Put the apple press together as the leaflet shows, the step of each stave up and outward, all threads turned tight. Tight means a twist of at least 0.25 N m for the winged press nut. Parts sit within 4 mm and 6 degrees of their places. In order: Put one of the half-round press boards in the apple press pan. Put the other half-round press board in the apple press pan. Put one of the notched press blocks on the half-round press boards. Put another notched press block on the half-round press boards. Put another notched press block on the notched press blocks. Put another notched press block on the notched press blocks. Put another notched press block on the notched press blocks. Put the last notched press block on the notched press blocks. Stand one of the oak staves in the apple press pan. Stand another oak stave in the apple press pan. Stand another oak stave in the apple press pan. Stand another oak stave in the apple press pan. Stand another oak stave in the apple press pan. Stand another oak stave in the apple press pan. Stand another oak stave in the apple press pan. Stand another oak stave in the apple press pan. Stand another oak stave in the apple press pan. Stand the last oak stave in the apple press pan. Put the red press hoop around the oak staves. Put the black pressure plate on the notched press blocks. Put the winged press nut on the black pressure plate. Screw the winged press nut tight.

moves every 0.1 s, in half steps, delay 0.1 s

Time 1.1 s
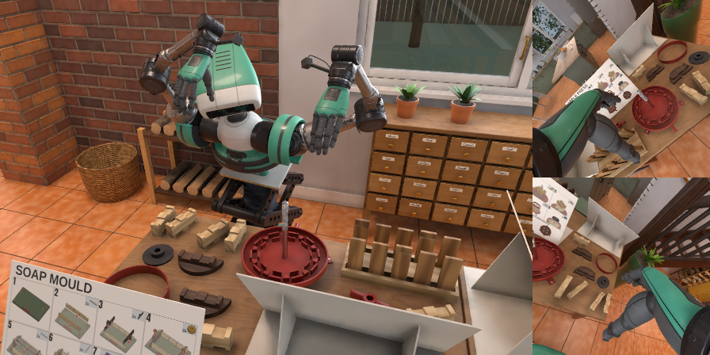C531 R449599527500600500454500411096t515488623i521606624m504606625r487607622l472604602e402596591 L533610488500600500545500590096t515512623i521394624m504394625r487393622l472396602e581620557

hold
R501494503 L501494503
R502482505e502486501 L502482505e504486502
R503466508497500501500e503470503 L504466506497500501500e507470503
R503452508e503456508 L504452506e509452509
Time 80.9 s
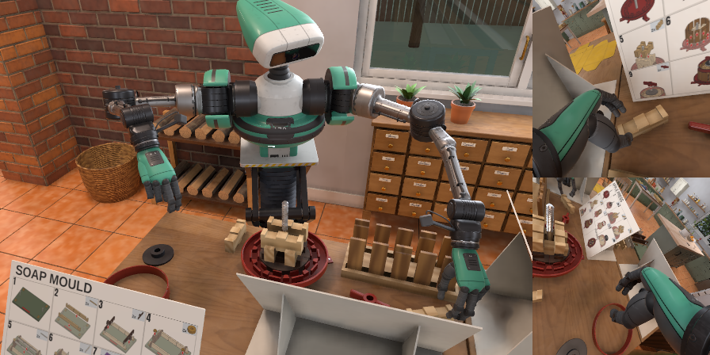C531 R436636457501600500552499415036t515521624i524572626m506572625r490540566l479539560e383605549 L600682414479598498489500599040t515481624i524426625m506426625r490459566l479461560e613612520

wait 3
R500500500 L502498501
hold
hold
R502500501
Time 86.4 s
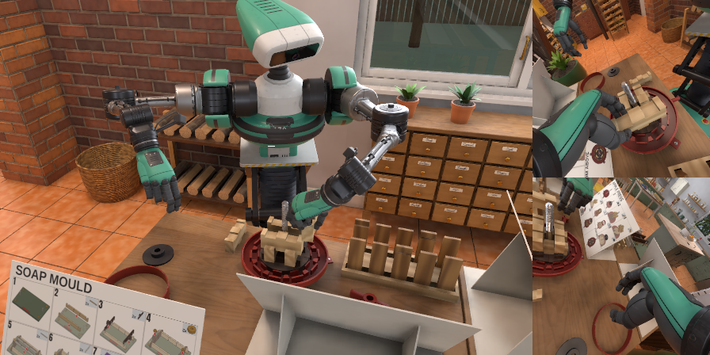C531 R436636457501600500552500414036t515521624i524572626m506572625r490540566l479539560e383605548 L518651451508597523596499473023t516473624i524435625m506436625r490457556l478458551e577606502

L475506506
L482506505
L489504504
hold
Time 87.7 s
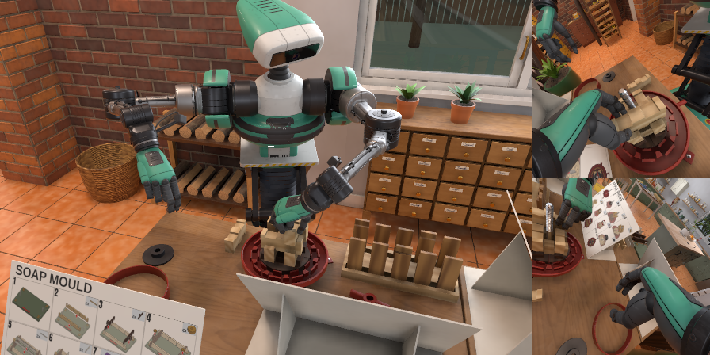C531 R436636457501600500552500414036t515521624i524572626m506572625r490540566l479539560e383605549 L511658454506597522595501468023t516473624i524435625m506436625r490457556l478458551e575610502

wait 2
Lt500489498i499505499m500506498
Lt500499500i500500501m500501500
Lt500501500i500499500m500499500
L502502501t500501500i500498500m500498500
Lt500501499i500498499m500498499
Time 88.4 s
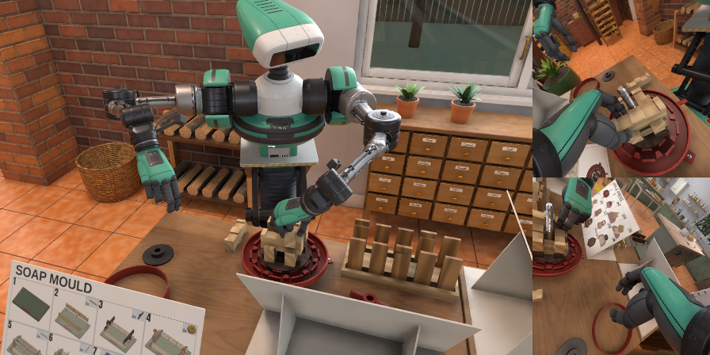C531 R436636457501600500552500414036t515521624i524572626m506572625r490540566l479539560e383605549 L511658454507597522595501468026t516475625i524434626m507434626r490457556l478458551e575610502

Lt500502500i500497500m500497500
Lt500504500i500495500m500494500r500500503l500501503
Lr500501504
Lt500502500r500502507l501502506
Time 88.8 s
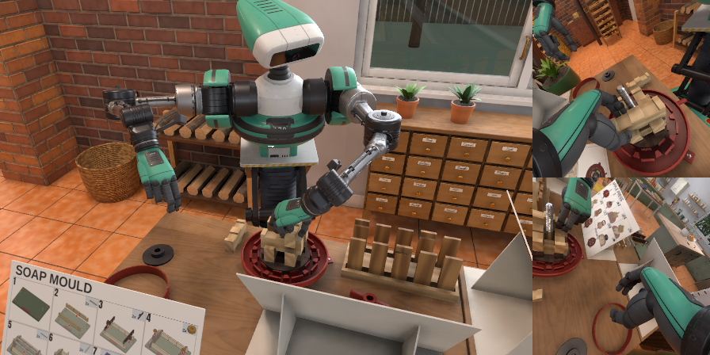C531 R436636457501600500552500414036t515521624i524572626m506572625r490540566l479539560e383605549 L512659454507597522595501468034t515478624i524429625m507429625r490458558l478459552e575610502

hold
L500488500r500500503l500500503
L499470502r500500502l500500502
L495460502r500500502
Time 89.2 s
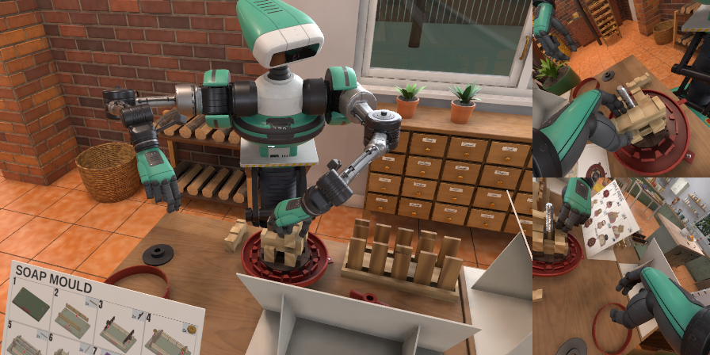C531 R436636457501600500552500414036t515521624i524572626m506572625r490540566l479539560e383605549 L512657454507597522595501468037t515479624i524428625m507427625r490459563l478460557e575609502

L490462502
L471472506r500500502l501500501e481482498
L441480513e467484496
L414494529496500500500e472490498
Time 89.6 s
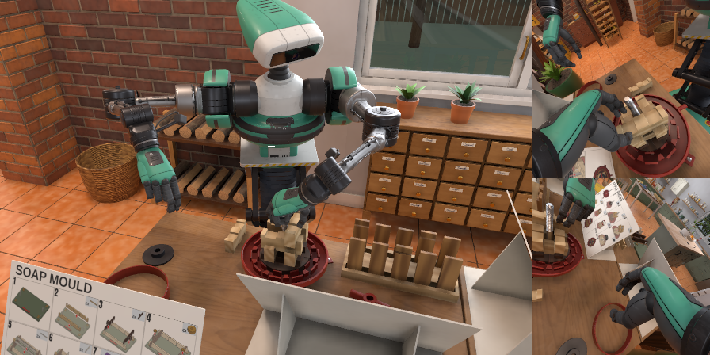C531 R436636457501600500552500414036t515521624i524572626m506572625r490540566l479539560e383605549 L508650455507597522595501468037t515479624i524428625m507427625r490459566l479461559e572606501

L402510547488500503500e494498499
L406528567477498507500e525500503
L419548586472498509500e544506505
L437564599469498510500e553504509
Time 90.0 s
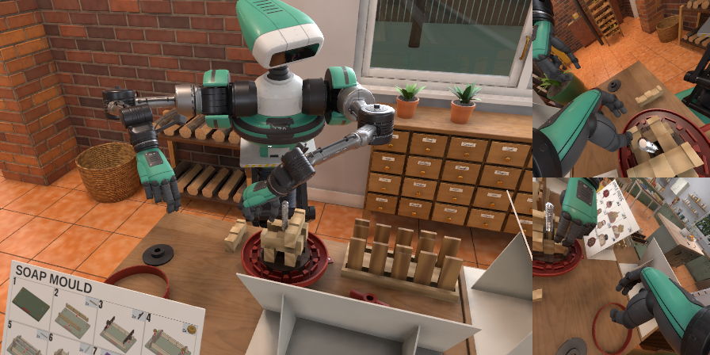C531 R436636457501600500552500414036t515521624i524572626m506572625r490540566l479539560e383605549 L488654465504599511595500469037t515479624i524428625m507427625r490459566l479461559e574605502

L452576606466498511500e552504511
L465580607466498511500e542498510
L472584606469500510500e525492507
L479578594478500510500e505488502
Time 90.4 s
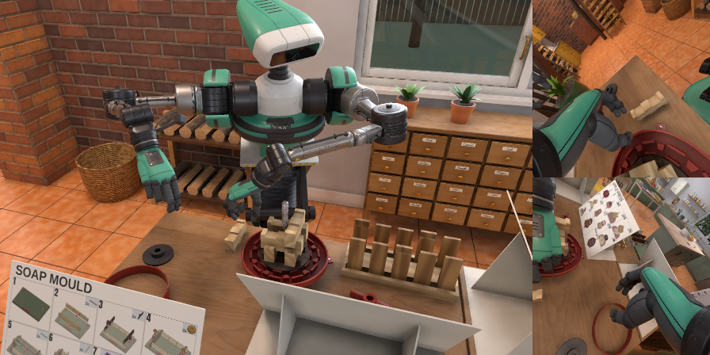C531 R436636457501600500552500414036t515521624i524572626m506572625r490540566l479539560e383605549 L478669485498599488595499470037t515479624i524428625m507427625r490459566l479461559e581605503

L484562574488500508500
L488546551
L490530533
L494518519
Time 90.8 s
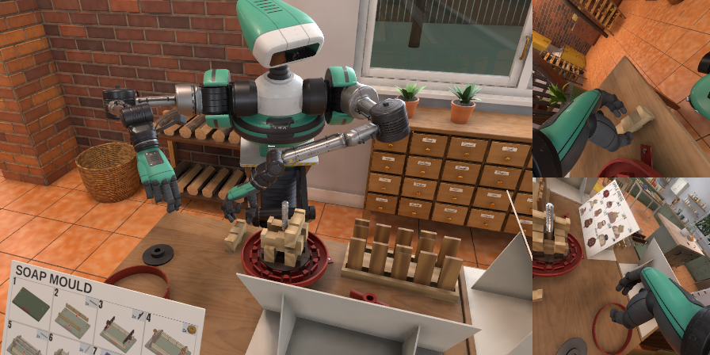C531 R436636457501600500552500414036t515521624i524572626m506572625r490540566l479539560e383605549 L475681500494598480595500470037t515479624i524428625m507427625r490459566l479461559e579604503

hold
hold
hold
L495510502t500502500i500498500m500498500
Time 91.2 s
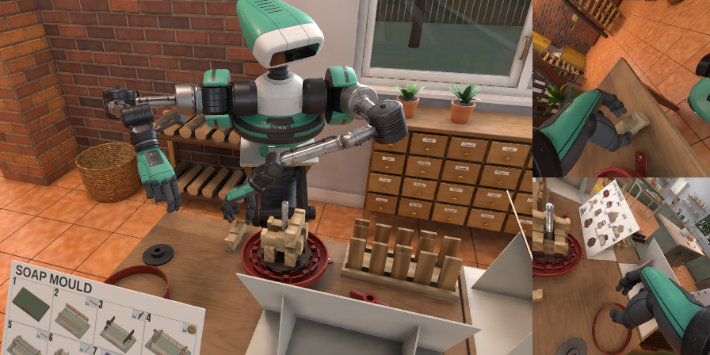C531 R436636457501600500552500414036t515521624i524572626m506572625r490540566l479539560e383605549 L474682501493598481595500469037t515479624i524428625m507427625r490459566l479461559e579604503

L491522505498502499500
L494530504
L497530501
L500526500
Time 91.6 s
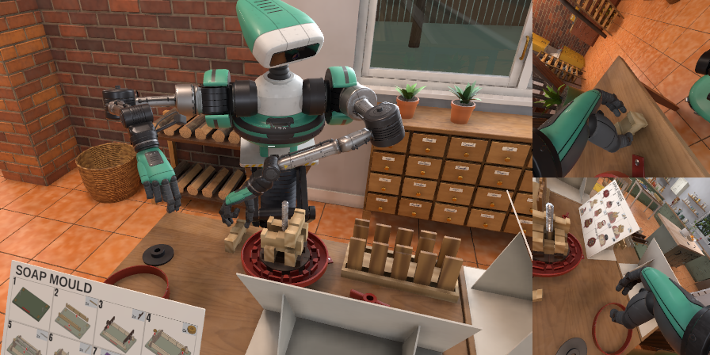C531 R436636457501600500552500414036t515521624i524572626m506572625r490540566l479539560e383605549 L473687501494598480595500469040t515481624i524426625m507425625r490459566l479461559e576607502

L500520500
L500510500
hold
hold
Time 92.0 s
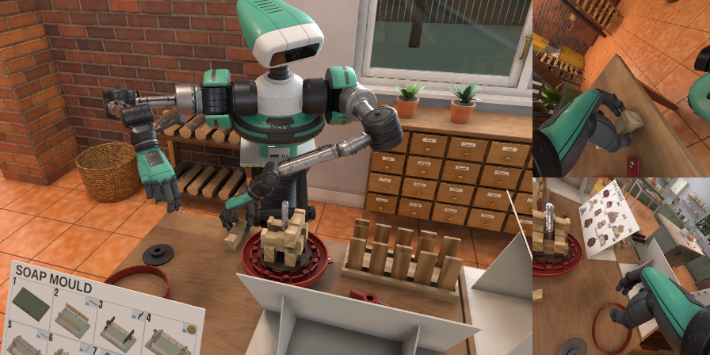C531 R436636457501600500552500414036t515521624i524572626m506572625r490540566l479539560e383605549 L473690501494598480595500469040t515481624i524426625m507425625r490459566l479461559e576609502

Lt500497500i500503500m500503500
Lt500494500i500505500m500506500
Li500505500
Lt500495500i500505500m500506500
Lt500496500i500505500m500506500
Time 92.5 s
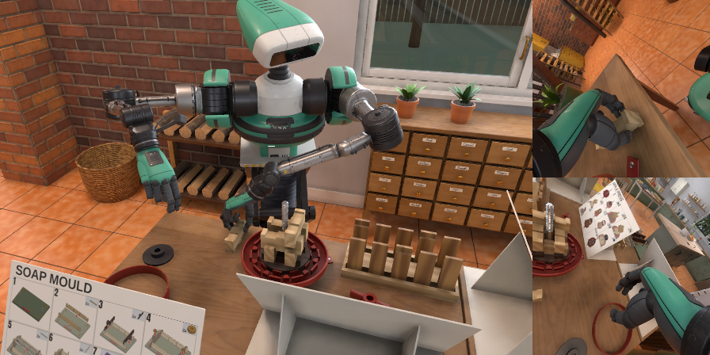C531 R436636457501600500552500414036t515521624i524572626m506572625r490540566l479539560e383605549 L473690501493598480595500469029t516475624i524432625m507432626r490459566l479461559e576609502

Lt499496500i500505500m500506500
Lt500499500i499501500m500501500
Lt501491498i499504499m499504498r500500498l500500499
Lt502482495i499507498m499507497r500500497l500500497
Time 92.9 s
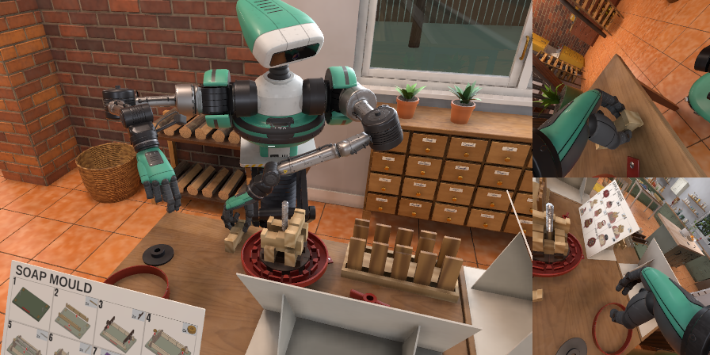C531 R436636457501600500552500414036t515521624i524572626m506572625r490540566l479539560e383605549 L473690501493598480595500469025t515474625i524434626m507435626r490459566l479461559e576609502

Lt502478493i499510497m499510496r500500497
Lr500500497l501500497
Lt502479493i498512496m500512495r500500497
L500494500r500500497l501499498
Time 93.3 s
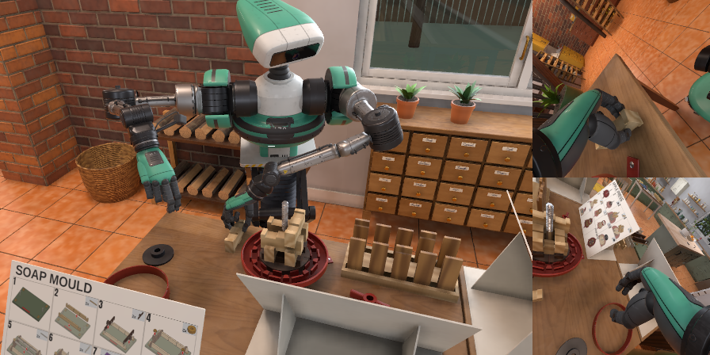C531 R436636457501600500552500414036t515521624i524572626m506572625r490540566l479539560e383605549 L473690501493598480595500469023t516472624i524435625m506435625r490459562l479461555e576609502

L500480500r500500497l500500498e502484501
L502462501e505474502
L505436494t501478493i499511497m499511496r500499497l500500498e517464506
L509412484e524460509
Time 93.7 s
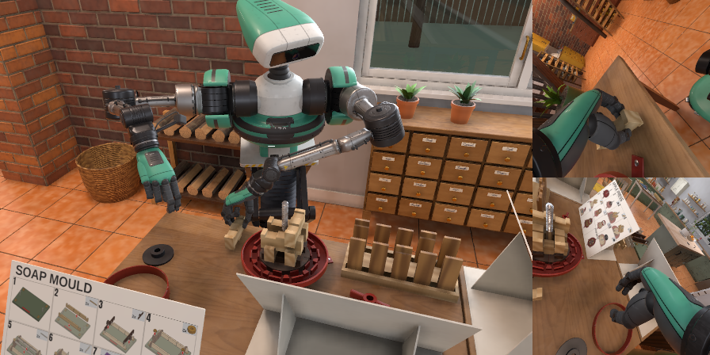C531 R436636457501600500552500414036t515521624i524572626m506572625r490540566l479539560e383605549 L473683501494598480595500469023t515473624i524435625m507435625r490459559l479460553e577604502

L519394473497500501500e535458514
L531390461r499499498l500499499e545462518
L549396450496500500500
L564408441496500500500
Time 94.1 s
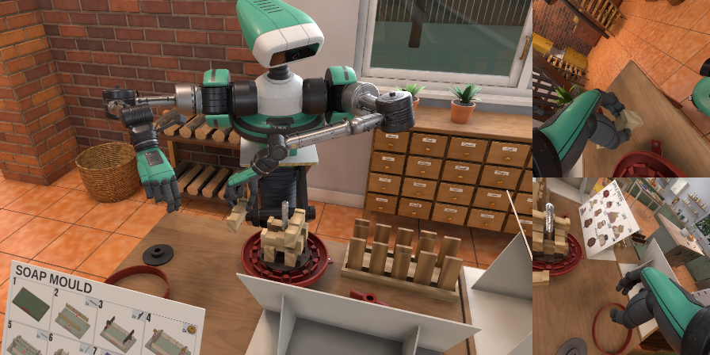C531 R436636457501600500552499414036t515521624i524572626m506572625r490540566l479539560e383605549 L479662493493597477595500469023t515473624i524435625m506435626r490458556l478459551e587597506

L576432434497500501500
L582456432497502501500
L575480437e547516522
L562496451e536510518
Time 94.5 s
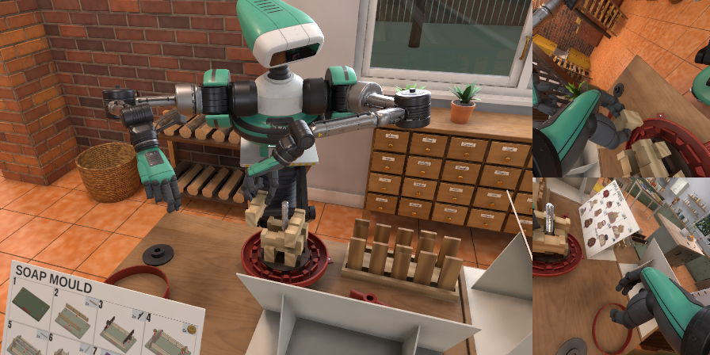C531 R436636457501600500552500414036t515521624i524572626m506572625r490540566l479539560e383605549 L495651479492597475595500468023t515473624i524435625m506435626r490458556l478459551e599599511

L544506467
L528508477
L517508486
L513504491
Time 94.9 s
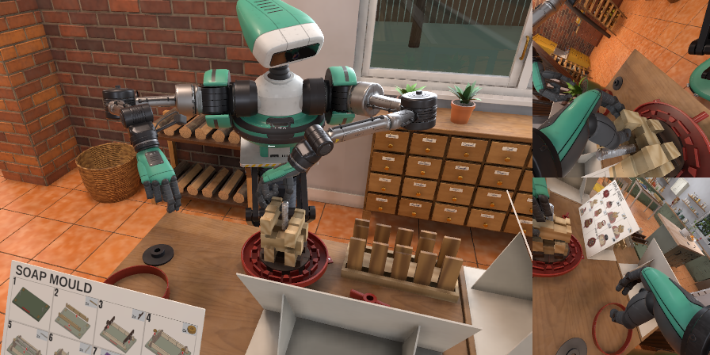C531 R436636457501600500552500414036t515521624i524572626m506572625r490540566l479539560e383605549 L502653474492597476595499468023t515473624i524435625m506435626r490458556l478459551e602601513

L507502494
hold
hold
Lt503478494r500499499l500499499
hold
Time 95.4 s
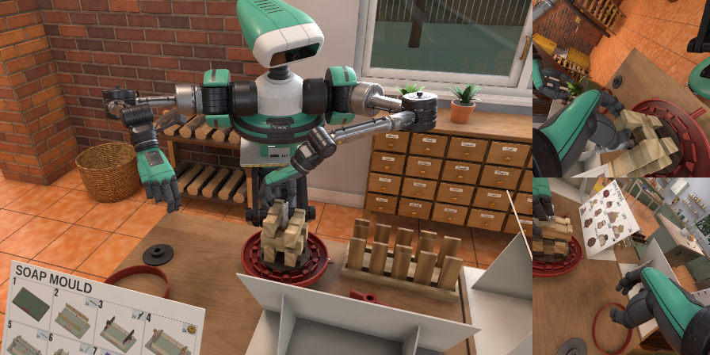C531 R436636457501600500552500414036t515521624i524572626m506572625r490540566l479539560e383605549 L503654473493597475595499468023t515473624i524435625m506435626r490458556l478459551e602601513

L502506501501500503500
L504512500502500505500
L503516499
L500516500
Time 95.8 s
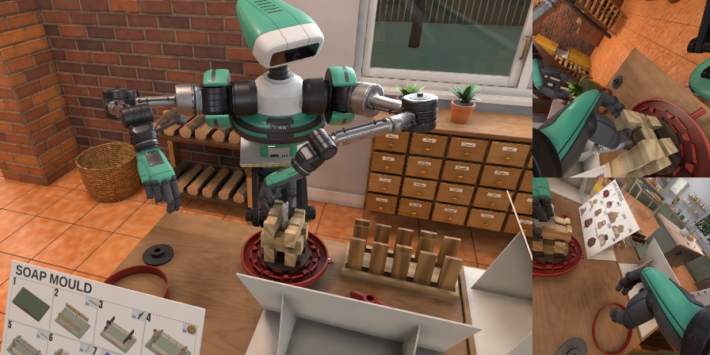C531 R436636457501600500552500414036t515521624i524572626m506572625r490540566l479539560e383605549 L503655473491597476595502468023t516473625i524435625m506435626r490457555l478458550e603603513

L499518502
L499516502
L500510500
hold
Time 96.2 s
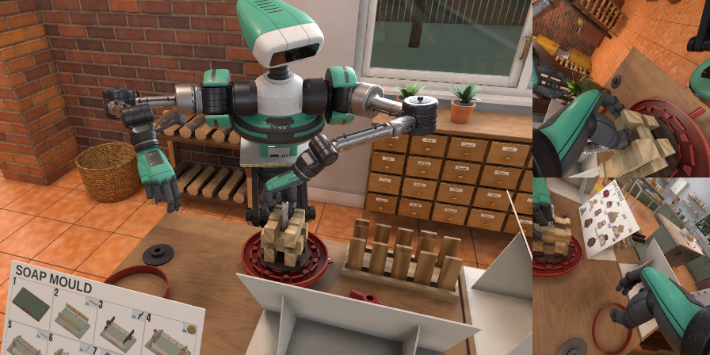C531 R436636457501600500552500414036t515521624i524572626m506572625r490540566l479539560e383605549 L503659473490597476595502468023t515473625i524435625m506435626r490457555l478458550e603605513

hold
Rt500499500i500502500m500499500
Rt500492501i499510501m500492496
Rt500480501i496522501m499478479
Rt500472499i495527498m500473459
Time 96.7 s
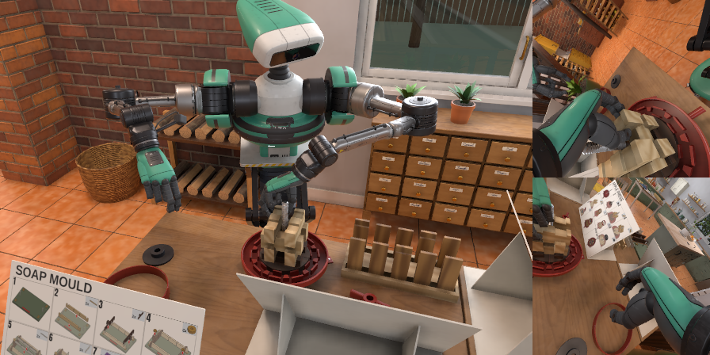C531 R436636457501600500552500414041t515516625i523579627m506566622r490540566l479539560e383605549 L503659473490597476595502468023t515473625i524435625m506435626r490457555l478458550e603605513

Rt500475497i494521496m501482461
Ri495511497
Rm500500489
Rt500498500
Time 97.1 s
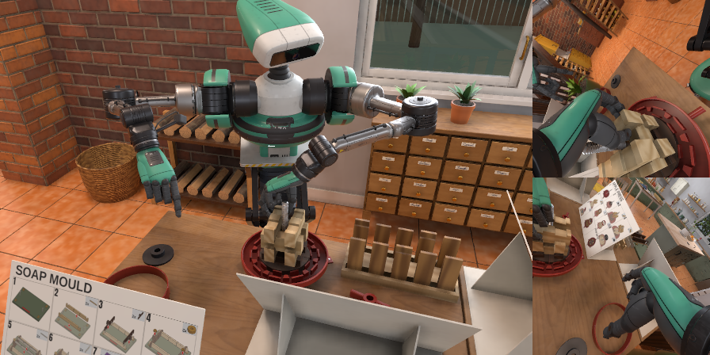C531 R436636457501600500552500414070t515489623i516605624m506543579r490540566l479539560e383605549 L503659473490597476595502468023t515473625i524435625m506435626r490457555l478458550e603605513

hold
hold
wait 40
Rt500509502i500490502 Lt501487496i499506498m500507497
Rt500515502i500484502 Lt500498500i500501500m500501500
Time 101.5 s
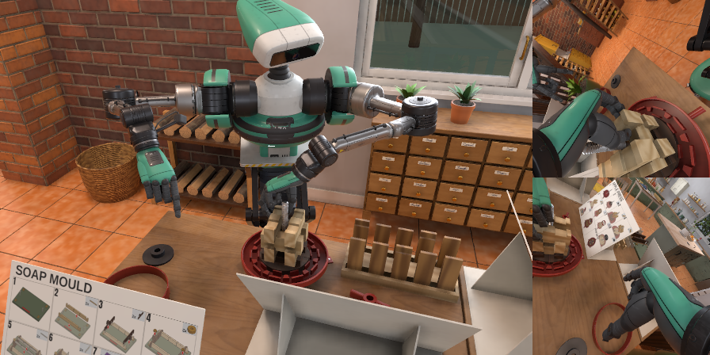C531 R436636457501600500552500414068t515490623i515603624m506543575r490540566l479539560e383605549 L503659473490597476595502468023t515473625i524435625m507435626r490457555l478458550e603605513

Rt500515501i500485501 Lt500501500i500499500m500499500
Rt500510500i500489500 Lt500501500i500499500m500499500
Rt500509500i500489500 Lt500501500i500498500m500498500
Rt500511500i500489500 Lt500502500i500497500m500497500
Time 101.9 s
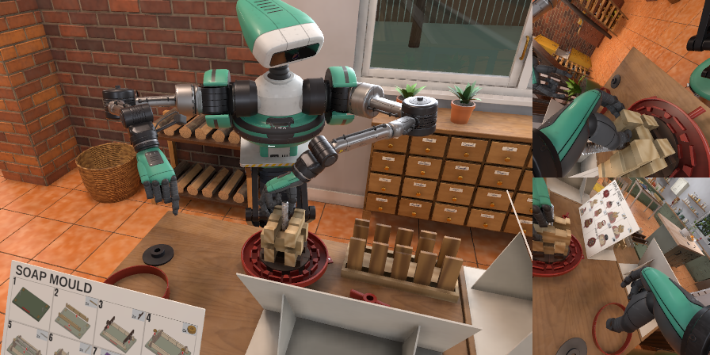C531 R436636457501600500552500414042t515506625i515584626m506543575r490540566l479539560e383605549 L503659473490597476595502468027t515475625i524433626m507433626r490457555l478458550e603605513

Rt500510500i500496500 Lt500506500i500494500m500494500r500502502l500501502
Rt500499500i500499500 Lt500504500i500496500r500501504l500501503
Rt500504499i500491499m500500498r500500499l500500499 Lr500502507l501502506
Rt500501500i500498500m501500500r500501500l501500500 Ll501501503
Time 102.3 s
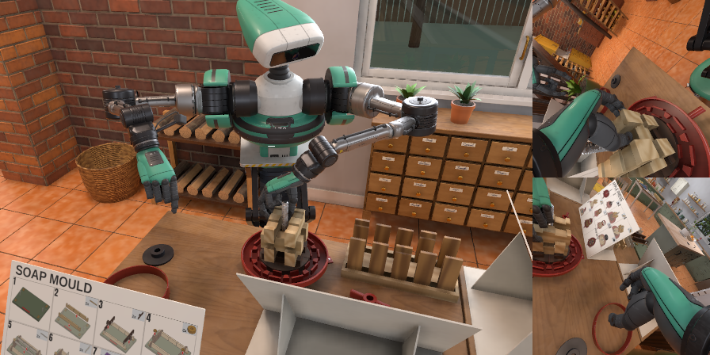C531 R436636457501600500552500414032t515513625i515577625m506543574r490540566l478539559e383605549 L503659473490597476595502468037t515479625i524428626m507427626r490459560l478460554e603605513

Rt500504500 Lt500499500
Rm500500501r500500501 Lr500500502l500500502
Lr500500502
Lr500500502
Lr500500502l500500502
hold
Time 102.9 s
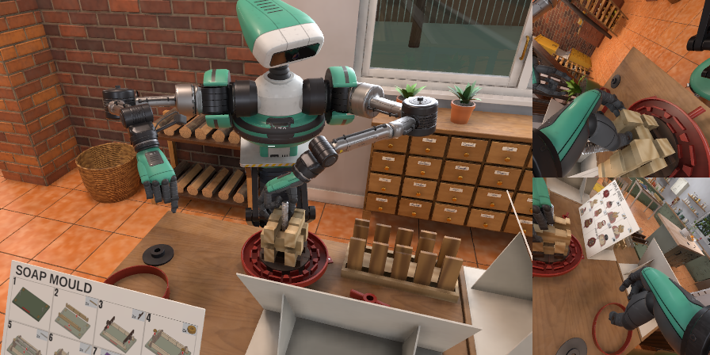C531 R436636457501600500552500414028t515517625i515577626m506543574r490540566l479539560e383605549 L503659473490597476595502468036t515479625i524428626m507427626r490460565l478460558e603605513

R508500501 L500492500l501500501
R530500502 L500474500
R557500504 L502462501l501501501e501482503
R587500507e517480464 L508464501e506478507
R612498509 L522474499e513490510
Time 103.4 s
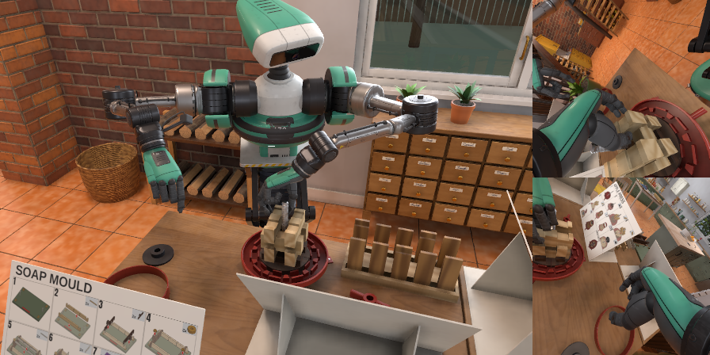C531 R444636457501600500552500414028t515517625i515577626m506543574r490540566l479539560e384603544 L503654473490597476595502468036t515479625i524428626m507427626r490460566l479461559e604602514

R627494510 L550474496e529496522
R633496508500496500500 L580476493502492501500e552498541
R633492508500488500500 L609472488504476500500
R633496512500480500500e556474431 L626474489508460497500
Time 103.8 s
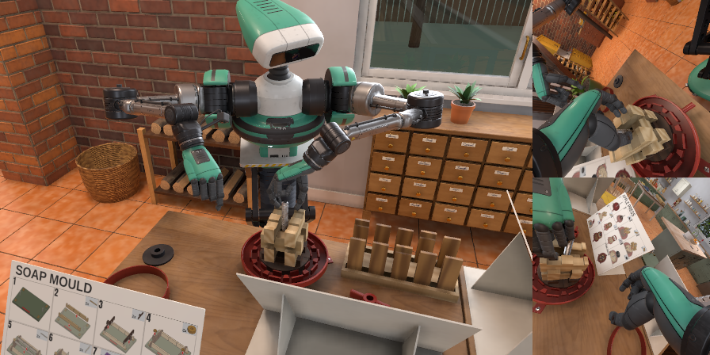C531 R470636459500600500553500416028t515517625i515577626m506543574r490540566l479539560e393598530 L515648472491597476596502472036t515478625i524428626m507427626r490460566l479461560e614601522

R633500517498476499500e565476430 L632474490510448498500
R630504519498474499500e567480436 L631476487512442499500
R627512525498472499500e568490437 L634478486513438500500
R625522529500470500500e575492442 L634480486513438501500
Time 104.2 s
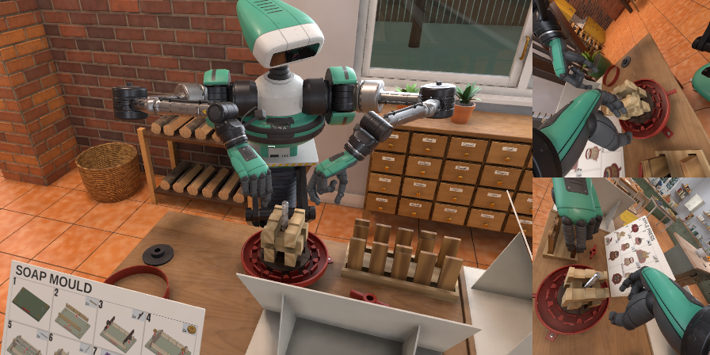C531 R497636462500600500567500426028t515517625i515577626m506543574r490540566l479539560e407593516 L543644469500598482600502509036t515478625i524428626m507427626r490460566l479461560e627601539

R624532532500470500500 L634482486513436501500
R621540533500470500500 L635484484512436503500
R619546532499470497500 L636486485512438503500
R617550529499470497500e589518459 L636488485511438505500
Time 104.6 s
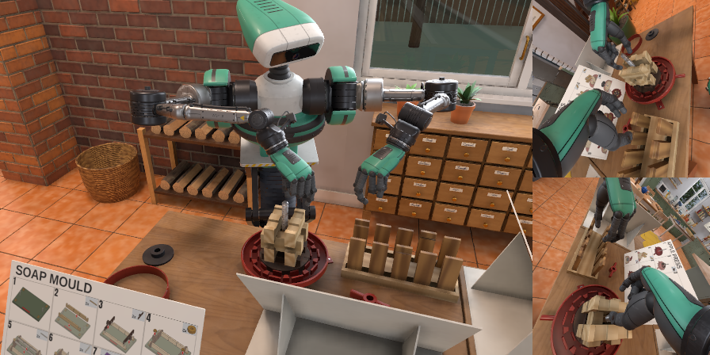C531 R522643468499600500582501442028t515517625i515577626m506543574r490540566l479539560e424595505 L571640466504600491585502552036t515478625i524428626m507427626r490460566l479461560e633604554

R616554526499472497500e595520464 L636488485510436507500
R615552524498472499500e599526470 L635488484508442506500
R609550521498476499500e596534478 L634486486505454504500
R597542518499482497500e587528487 L623488486503470503500
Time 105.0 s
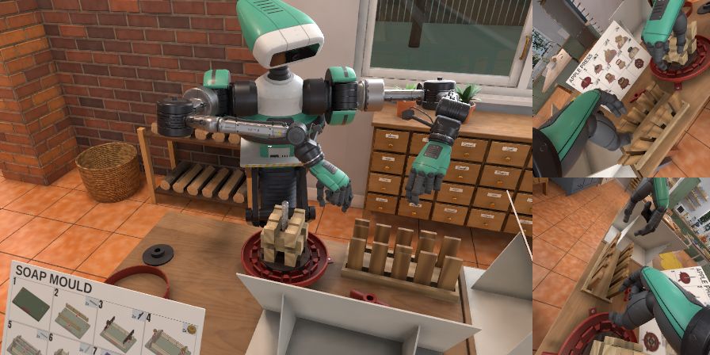C531 R546654474499600500592501460028t515517625i515577626m506543574r490540566l479539560e444600499 L599638463501600499556500583036t515478625i524428626m507427626r490460566l479461560e635607563

R573534513501488498500 L600492488502486501500
R549522507 L574494492
R531514503 L548496496
R522508501498500499500 L528498497
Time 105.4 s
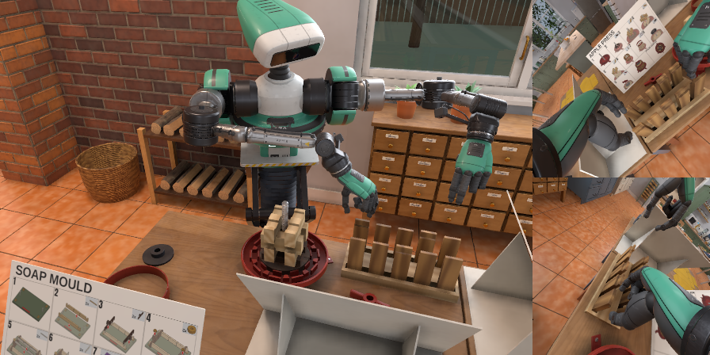C531 R561660476500600501594501467028t515517625i515577626m506543574r490540566l479539560e456604498 L619636461499600500547500588036t515478625i524428626m507427626r490460566l479461560e635607563

R509504500 L512498499
hold
hold
hold
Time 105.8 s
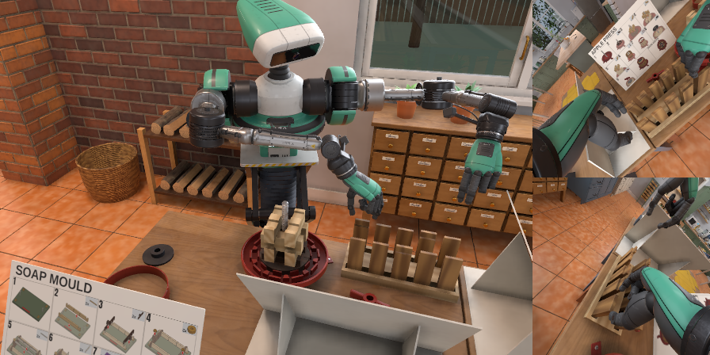C531 R563661476500600500594500467028t515517625i515577626m506543574r490540566l479539560e457604498 L621636461500600500548500588036t515478625i524428626m507427626r490460566l479461560e635606562

hold
R497512501
R497524501
R497528501
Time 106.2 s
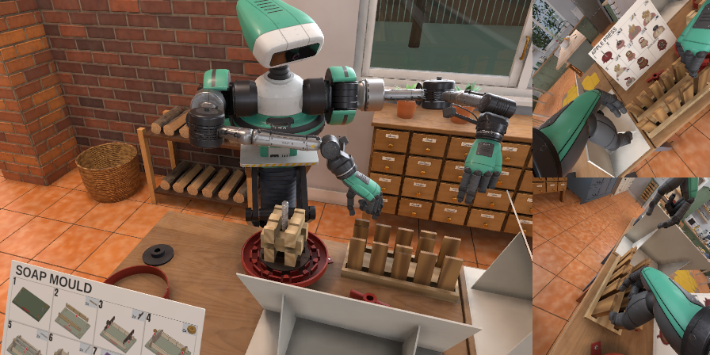C531 R562663476500600500594500467028t515517625i515577626m506543574r490540566l479539560e457605498 L621636461500600500548500588036t515478625i524428626m507427626r490460566l479461560e635606562

R497522501
hold
R500504500
hold
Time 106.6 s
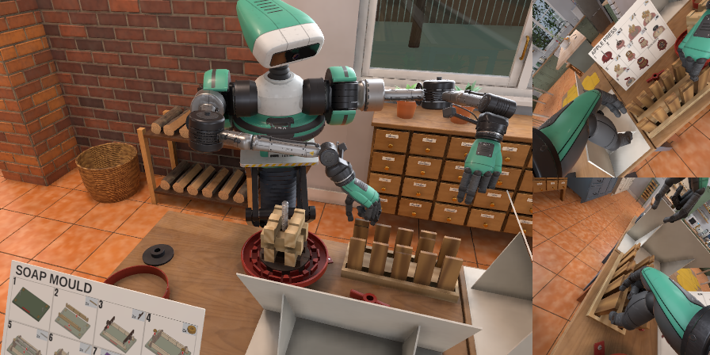C531 R562666476500600500594500467028t515517625i515577626m506543574r490540566l479539560e457607498 L621636461500600500548500588036t515478625i524428626m507427626r490460566l479461560e635606562

hold
Rt500504500i500497500
Rt500506500i500495500
Ri500495500
Rt500505500i500494500
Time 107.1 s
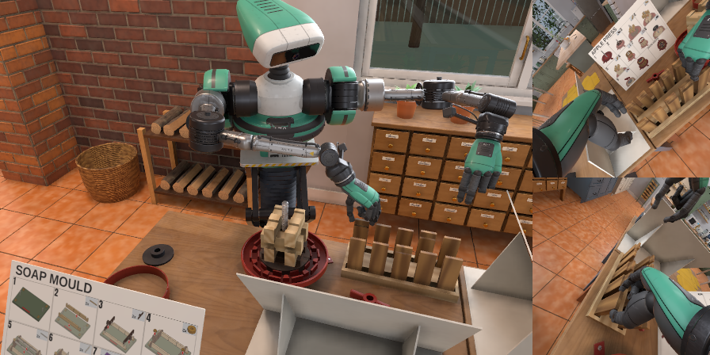C531 R562666476500600500594500467022t515521625i515573626m506543574r490540566l479539560e457607498 L621636461500600500548500588036t515478625i524428626m507427626r490460566l479461560e635606562

Rt500504499i500495499r500500499
Rt501511497i501489497m500500497r500500497l500500498
Rt501517496i502483496l500500497
Rt501518496m500500497r500500497
Ri502483496m500500497r500500497l501500497
Rm500500497r500500497
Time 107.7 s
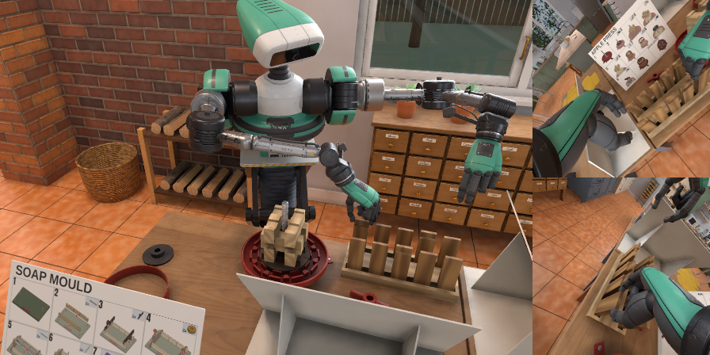C531 R562666476500600500594500467020t515522624i516572625m506543571r490540563l479539557e457607498 L621636461500600500548500588036t515478625i524428626m507427626r490460566l479461560e635606562

R500494500m500500497r500500497l501501498
R500480500m500500497r500500497l500500498
R500466500e497480501
R497452501m500500497r500501498l500500498e495472502
